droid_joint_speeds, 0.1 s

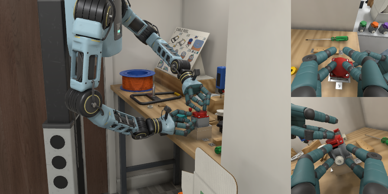R joints -12 8 -49 76 44 39 71, 391 37 77, 92 40 0, 37 -85 -37, 28, tips 19 -22 131, 19 22 131, -19 21 131, -19 -21 131. L joints 42 55 -82 109 -116 14 -104, 441 61 136, 39 -73 -57, -88 -47 0, 11, tips 19 14 131, 19 -14 131, -19 -14 131, -19 14 131. Torso joints 829. Base. Camera 293 -1351 575, -6 96 -28, 100 6 -1

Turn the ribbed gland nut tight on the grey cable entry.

[0.00, 0.00, 0.00, 0.00, 0.00, 0.00, 0.00, 0.77, 0.000, 0.000, 0.000, 0.000, 0.000, 0.000, 0.000, 0.000, 0.000, 0.000, 0.000, 0.000, 0.00, 0.00, 0.00, 0.00, 0.00, 0.00, 0.00, 0.89, 0.000, 0.000, 0.000, 0.000, 0.000, 0.000, 0.000, 0.000, 0.000, 0.000, 0.000, 0.000, 0.000, 0.000, 0.000, 0.00]
